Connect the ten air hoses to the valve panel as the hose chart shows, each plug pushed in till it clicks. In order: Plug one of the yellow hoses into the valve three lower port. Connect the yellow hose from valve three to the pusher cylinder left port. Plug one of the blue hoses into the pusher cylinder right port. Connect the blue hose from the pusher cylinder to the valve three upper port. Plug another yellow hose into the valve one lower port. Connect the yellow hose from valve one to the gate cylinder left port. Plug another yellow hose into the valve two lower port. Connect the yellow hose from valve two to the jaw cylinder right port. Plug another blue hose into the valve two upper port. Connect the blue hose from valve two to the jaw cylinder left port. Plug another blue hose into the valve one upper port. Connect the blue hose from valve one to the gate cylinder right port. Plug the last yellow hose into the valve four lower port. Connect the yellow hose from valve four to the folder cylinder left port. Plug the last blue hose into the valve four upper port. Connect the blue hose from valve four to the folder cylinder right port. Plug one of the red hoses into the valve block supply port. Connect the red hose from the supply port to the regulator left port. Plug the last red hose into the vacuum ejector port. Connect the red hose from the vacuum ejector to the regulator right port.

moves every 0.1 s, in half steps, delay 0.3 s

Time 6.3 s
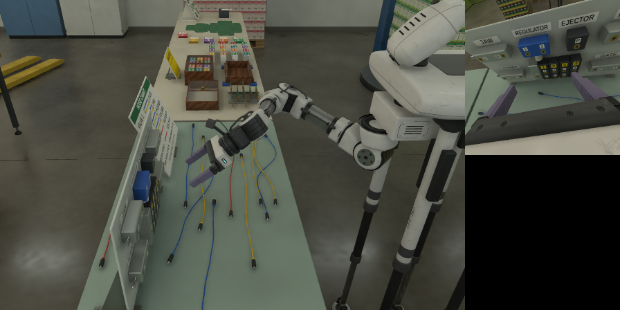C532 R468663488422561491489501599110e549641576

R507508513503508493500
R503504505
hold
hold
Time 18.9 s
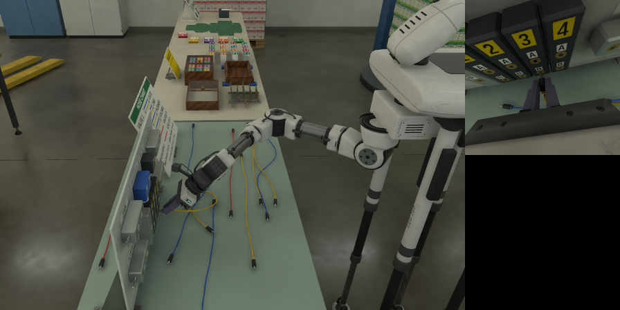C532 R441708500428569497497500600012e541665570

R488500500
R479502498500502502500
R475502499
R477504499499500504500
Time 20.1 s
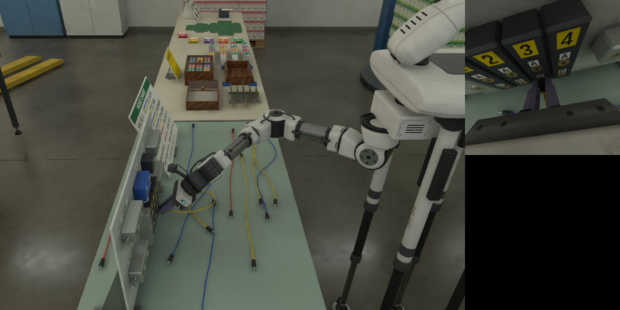C532 R438708500427568498498500600012e540665569

hold
R500498500500500500500
hold
hold
hold
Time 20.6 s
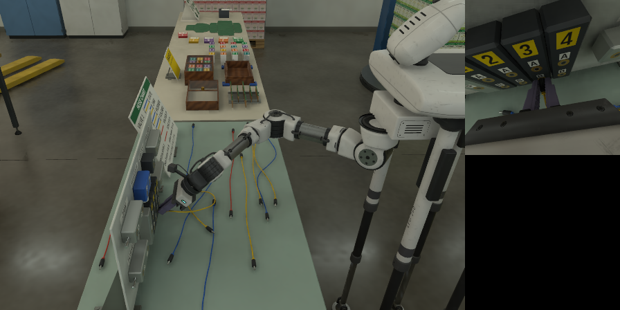C532 R438708500427568498497500600012e540666569

R502500502500500500513
hold
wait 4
R506492501
R527474501500498498500
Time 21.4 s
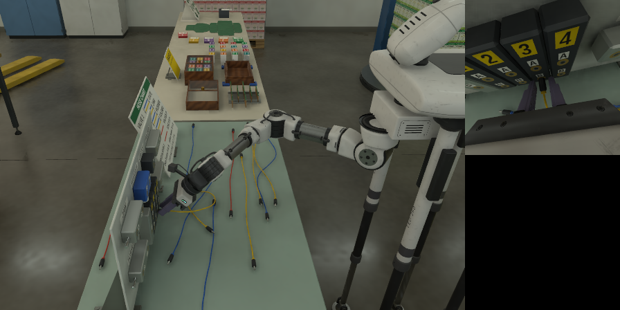C532 R439708500427568498497500600025e540666569

R542454504499490496500
R546436507501478494500e531460543
R542430508501468494500e536454544
R532432506500464492500e532464536
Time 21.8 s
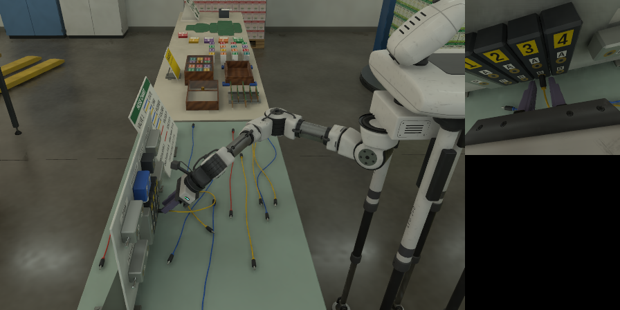C532 R444703500428569496494500600025e543663573

R524440505502462491500
R522446508502462491500
R527452513503462493500
R530458518503462493500
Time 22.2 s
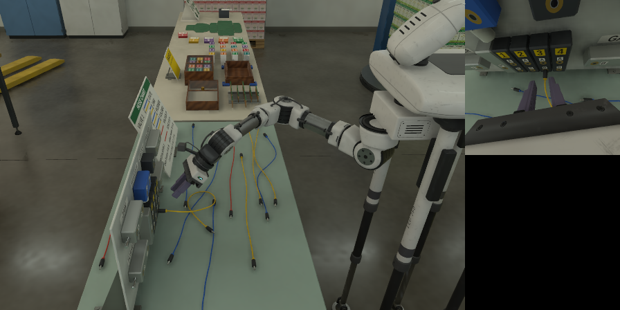C532 R452688501435573479469500595025e549655581

R535466523503462493500
R539474531503462493500
R545486540505464493500e528510529
R553502548505464493500e533514532
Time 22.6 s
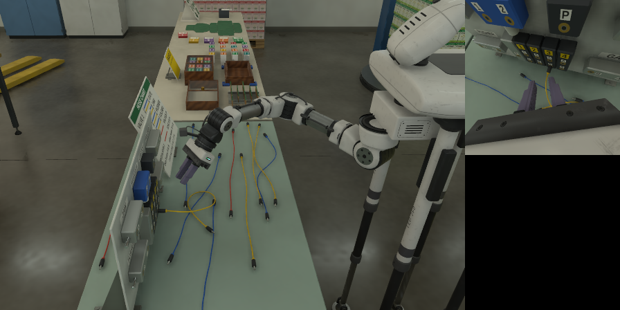C532 R459679505447577464443500583025e554655586

R558520555505464495500
R555546560505466495500
R544562554504472497500
R526566535504484497500
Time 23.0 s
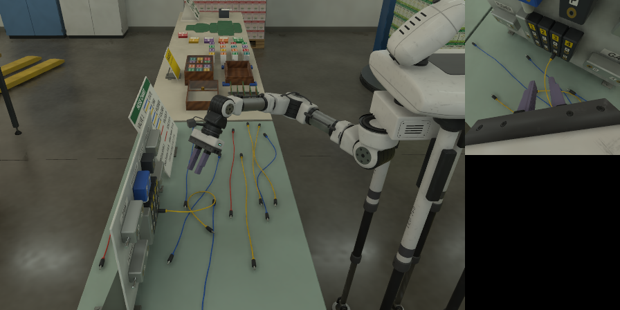C532 R470679515462580454423500564025e562659593

R510554518e517526511
R502530508
R500508502500500500500
hold
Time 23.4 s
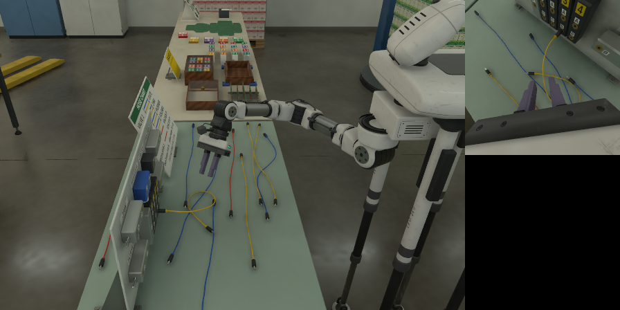C532 R476693524469582452416500554025e568669598

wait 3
R498500500
hold
hold
R500506492500490500508
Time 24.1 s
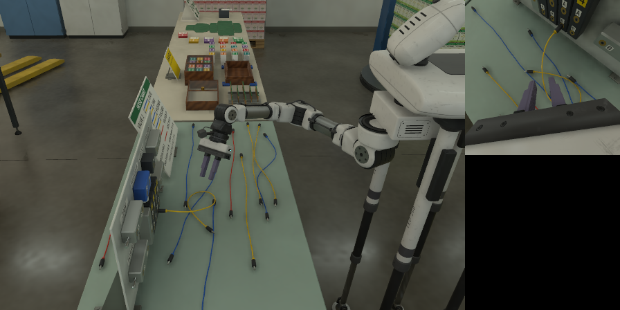C532 R476693524469582451416500554025e568669598

R501514484500480500500
R501522477500472500500
R503526473500468500500
R502530471500464500500
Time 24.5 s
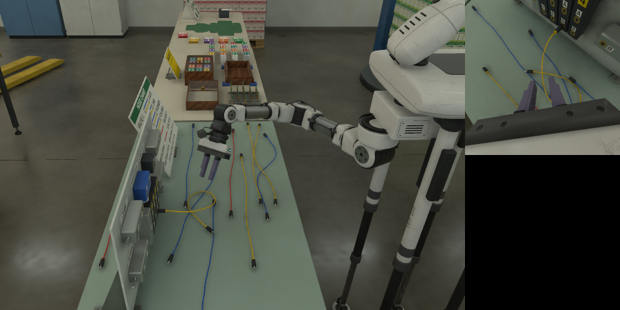C532 R476694523472582450413500549025e566671597

R502534471500462500500e470518474
R502536471500464500500e470516472
R502536471500464500500e469516470
R502538471500462500500e469516468
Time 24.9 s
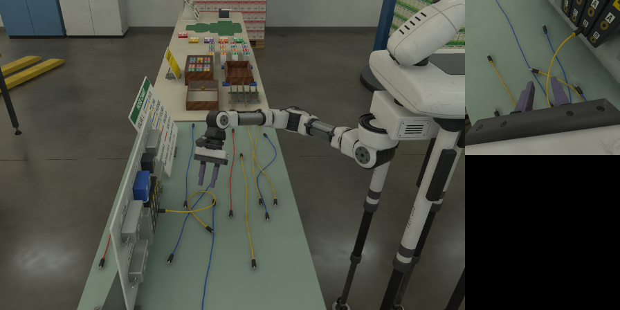C532 R476701516487582444402500522033e560676592

R504538473500462500500e468516466
R503540473500464500500e470518463
R503540473500464500500e470514461
R503544473500464500500e469512459
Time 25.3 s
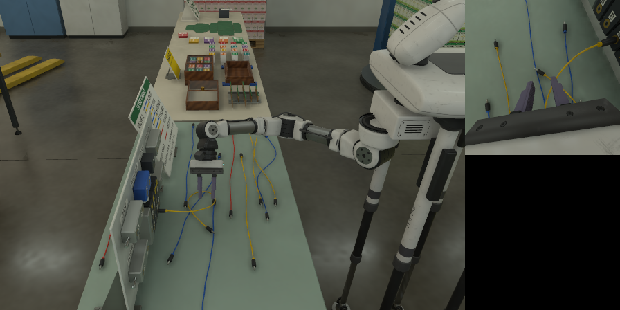C532 R477708511501582443400500498033e553679584

R503544473500466500500
R501540477500470500500
R501532485500478500500
R500520492500488500500
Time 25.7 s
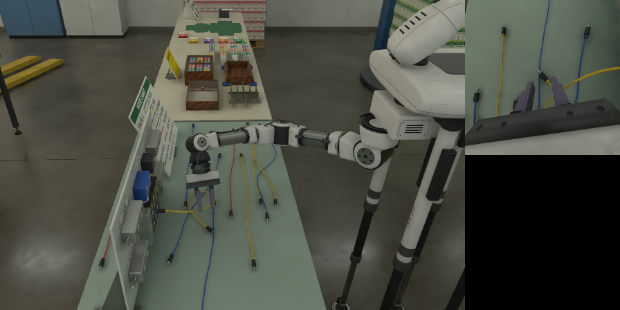C532 R477717505517582445405500470033e546682575

hold
R500500500
hold
R500500500500502500500
